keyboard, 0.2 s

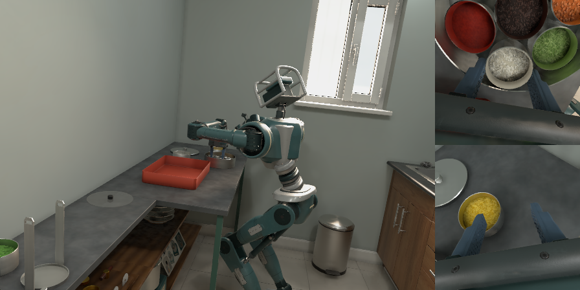R 155 389 2338, -56 64 54, 69 -2 73, 64. L 46 486 2024, 1 100 -1, 96 -1 -28, 59. Base. Camera 545, 2 20 98, 100 -10 0

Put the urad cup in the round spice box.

L> d1 f11 x8
